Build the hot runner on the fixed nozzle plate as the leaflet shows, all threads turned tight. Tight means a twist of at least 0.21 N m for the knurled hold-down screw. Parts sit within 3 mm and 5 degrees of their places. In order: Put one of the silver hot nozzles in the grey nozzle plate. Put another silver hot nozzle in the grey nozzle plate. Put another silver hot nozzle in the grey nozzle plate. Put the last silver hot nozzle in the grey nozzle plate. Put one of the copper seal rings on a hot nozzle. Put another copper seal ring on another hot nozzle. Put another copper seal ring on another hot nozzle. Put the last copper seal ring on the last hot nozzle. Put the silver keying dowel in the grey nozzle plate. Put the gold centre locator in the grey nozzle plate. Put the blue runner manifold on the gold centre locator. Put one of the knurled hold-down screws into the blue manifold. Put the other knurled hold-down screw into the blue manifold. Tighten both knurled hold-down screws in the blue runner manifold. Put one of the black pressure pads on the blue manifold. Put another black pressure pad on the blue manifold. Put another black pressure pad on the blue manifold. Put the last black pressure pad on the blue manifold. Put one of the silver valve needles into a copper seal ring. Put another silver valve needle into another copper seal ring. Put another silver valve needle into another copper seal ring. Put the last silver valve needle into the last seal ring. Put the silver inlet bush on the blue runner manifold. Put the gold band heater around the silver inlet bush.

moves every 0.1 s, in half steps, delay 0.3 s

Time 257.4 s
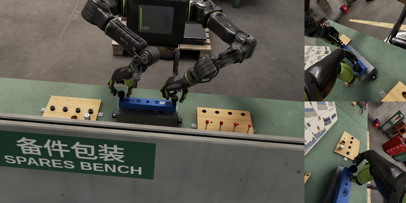C542 R475730514499600499403500526040t515519624i524574626m506575625r490540566l478539559e448663559 L529731510500600501592500461040t515481625i524426625m507426625r490460566l479461559e600692551

R473464505500488500500 L522464494500488500500
R466484506500474500500 L529482493500474500500
R456494507500466500500 L538494488500466500500
R447498507500464500500e443482523 L545496484500462500500
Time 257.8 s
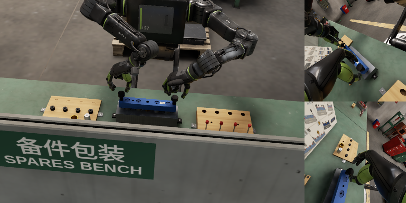C542 R473723514499600499403500524040t515519624i524574626m506575625r490540566l478539559e447660560 L531723509500600501593500463040t515481625i524426625m507426625r490460566l479461559e600688551

R443498508500462500500e440482529 L548498485500462500500
R443498508500462500500 L551498485499464499500
R443498508500464500500 L551498485499464499500
R442498506500464500500 L549496483499462501500
